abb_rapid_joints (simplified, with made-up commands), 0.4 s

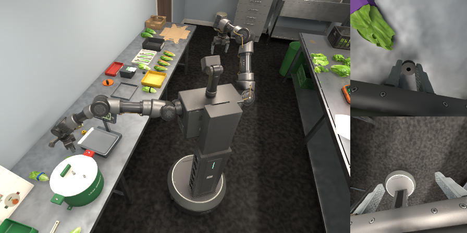R joints 144 10 -146 66 -84 63 120, 565 -283 362, 0 0 -100, 0 -100 0, 110. L joints -27 109 -79 50 28 54 47, 131 899 30, 0 0 -100, 94 34 0, 29. Torso joints 636. Base. Camera -753 446 1146, 66 -19 -73, -26 -97 2
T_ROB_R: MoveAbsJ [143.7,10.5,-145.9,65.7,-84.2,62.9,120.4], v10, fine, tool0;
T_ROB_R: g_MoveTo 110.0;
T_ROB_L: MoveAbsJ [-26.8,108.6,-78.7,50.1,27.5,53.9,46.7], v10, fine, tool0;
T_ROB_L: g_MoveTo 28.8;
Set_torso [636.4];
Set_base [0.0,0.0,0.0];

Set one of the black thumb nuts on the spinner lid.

T_ROB_R: MoveAbsJ [143.7,10.5,-145.9,65.7,-84.3,62.9,120.4], v10, fine, tool0;
T_ROB_L: MoveAbsJ [-13.1,117.4,-85.7,57.8,18.0,58.1,64.1], v200, fine, tool0;
T_ROB_L: g_MoveTo 0.3;
Set_base [-0.1,0.0,0.0];
